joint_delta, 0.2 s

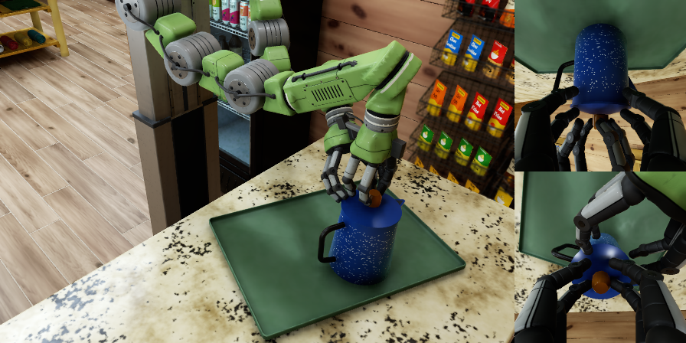R joints -5 53 20 46 105 164 23, 671 -144 197, 0 0 -100, 4 100 0, 24, tips 19 -20 146, 18 20 146, -18 22 147, -18 -21 147. L joints -29 19 19 88 155 91 60, 644 -118 165, 65 -39 -66, 52 85 1, 63, tips 18 40 146, 18 -39 146, -18 -40 146, -18 40 146. Torso joints 825. Base. Camera 962 -796 730, -54 60 -59, 74 68 2

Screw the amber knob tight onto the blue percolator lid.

R492533435534488513776501t500500500i500500500m500493498r500507498 L501502496492502501504501t500500500i500499500m500500501r500502501 B500500500
